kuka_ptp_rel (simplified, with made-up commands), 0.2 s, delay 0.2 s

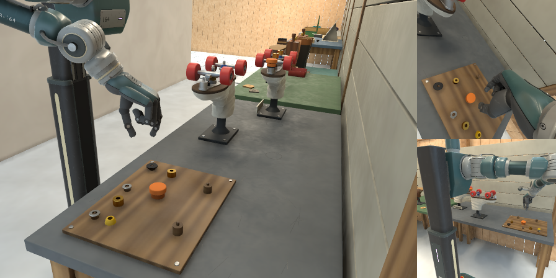R joints 90 91 -110 110 91 -35 -13, 450 -359 928, 1 1 -100, 88 47 1, 17, tips 15 24 125, 15 69 125, 6 43 74, -10 40 66, -22 39 60. Torso joints 733. Base. Camera 814 -921 1199, -32 86 -40, 93 36 5

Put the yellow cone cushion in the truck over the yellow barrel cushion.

PTP_REL {A1 -3.17, A2 -1.97, A3 -1.39, A4 -9.74, A5 16.65, A6 -1.11, A7 -21.46}
